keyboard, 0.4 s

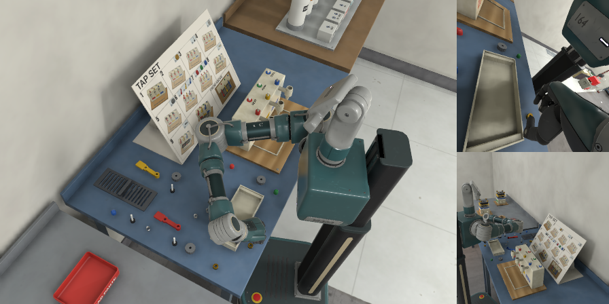R 145 1198 550, 1 100 2, 88 -2 48, 16, tips 17 26 107, 17 69 108, 6 44 74, -10 40 66, -21 39 59. Base. Camera 2042, 5 80 59, 100 -7 0

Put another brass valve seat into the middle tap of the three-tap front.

> d11 f5 s13 q4
